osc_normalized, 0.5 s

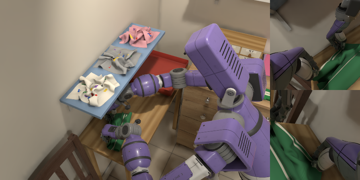R 673 62 15, 0 1 -100, 82 57 1, 0, tips 15 43 123, 22 56 125, 4 53 124, -13 51 122. L 587 198 69, 20 0 -98, -98 0 -20, 0, tips 16 -46 122, 21 -57 125, 4 -54 124, -12 -51 122. Base. Camera 117 732 1168, 34 -59 -73, -89 -46 -4

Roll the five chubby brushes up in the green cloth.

[-0.068, -0.097, 0.163, 0.038, -0.077, -0.223, 1.00, 0.000, 0.000, 0.000, 0.000, 0.000, 0.000, 0.000, 0.000, 0.000, 0.000, 0.000, 0.000, 0.034, 0.002, -0.001, 0.000, 0.000, 0.000, 1.00, 0.000, 0.000, 0.000, 0.000, 0.000, 0.000, 0.000, 0.000, 0.000, 0.000, 0.000, 0.000, 0.000, 0.000, 0.000]
